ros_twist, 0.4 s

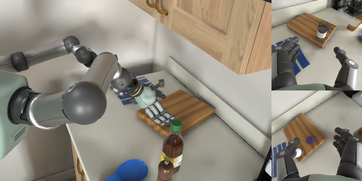R 334 -592 169, 44 -60 -66, -89 -40 -23, 99, tips 0 -59 145, 23 58 147, 0 57 147, -23 57 147. L 470 -380 131, 3 -86 -52, -100 -4 0, 99, tips 0 60 145, 23 -57 147, 0 -57 147, -23 -58 147. Camera -509 -763 810, 79 27 -55, 34 -94 3

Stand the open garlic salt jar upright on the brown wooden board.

finished: true
